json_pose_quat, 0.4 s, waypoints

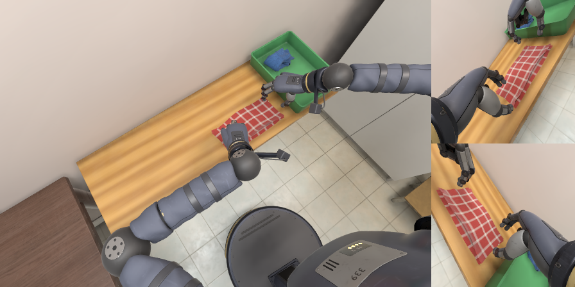R 564 -181 80, 9 6 -99, 79 60 11, 54, tips 15 12 125, 24 81 126, 6 81 126, -10 40 66, -21 39 59. L 493 13 81, 11 -4 -99, -91 40 -11, 53, tips 15 -12 124, 23 -81 126, 6 -81 125, -10 -40 66, -21 -39 59. Base. Camera 303 191 751, 31 -16 -94, -48 -88 -1
{"right": {"position": [0.564, -0.181, 0.080], "rotation": [0.028, 0.444, 0.894, 0.049], "gripper": 0.054, "thumb": [0.015, 0.012, 0.125], "index": [0.024, 0.081, 0.126], "middle": [0.006, 0.081, 0.126], "ring": [-0.010, 0.040, 0.066], "little": [-0.021, 0.039, 0.059]}, "left": {"position": [0.493, 0.013, 0.081], "rotation": [0.035, -0.548, 0.834, -0.046], "gripper": 0.053, "thumb": [0.015, -0.012, 0.124], "index": [0.023, -0.081, 0.126], "middle": [0.006, -0.081, 0.125], "ring": [-0.010, -0.040, 0.066], "little": [-0.021, -0.039, 0.059]}, "base": [0.000, 0.000, 0.000]}

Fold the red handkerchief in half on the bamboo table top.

{"right": {"position": [0.586, -0.160, 0.076], "rotation": [0.011, 0.248, 0.968, 0.019], "index": [0.024, 0.082, 0.126], "middle": [0.006, 0.082, 0.126], "ring": [-0.010, 0.041, 0.065], "little": [-0.022, 0.039, 0.060]}, "left": {"position": [0.497, 0.000, 0.076], "rotation": [0.014, -0.373, 0.928, -0.015], "gripper": 0.054, "ring": [-0.010, -0.041, 0.066]}}
